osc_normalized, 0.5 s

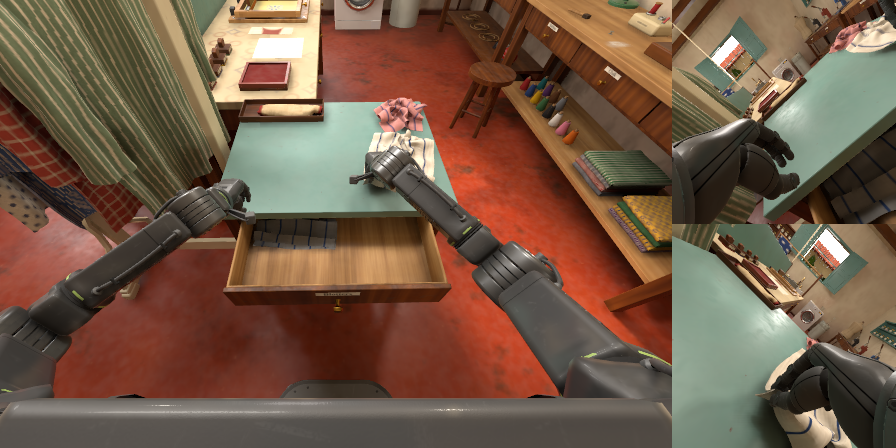R 669 -94 847, 20 1 -98, 98 8 20, 0, tips 12 30 106, 19 41 105, 7 42 107, -9 36 47, -18 35 43. L 546 229 874, 26 1 -97, -97 -1 -26, 15, tips 13 -25 104, 20 -53 105, 5 -53 105, -9 -34 55, -18 -33 50. Base. Head 0 54. Camera 127 1 1379, 58 0 -82, 0 -100 0

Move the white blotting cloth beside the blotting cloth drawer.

[-0.101, 0.315, 0.002, 0.039, -0.004, 0.044, 0.99, 0.000, 0.000, 0.000, 0.000, 0.000, 0.000, 0.000, 0.000, 0.000, 0.000, 0.000, 0.000, 0.000, 0.000, 0.000, 0.010, 0.118, -0.004, 0.000, 0.000, 0.000, 0.41, 0.000, 0.026, 0.000, -0.001, -0.028, 0.000, 0.000, -0.031, 0.000, 0.000, 0.000, 0.000, 0.000, 0.000, 0.000, 0.000, 0.000, 0.000, 0.000, 0.000]
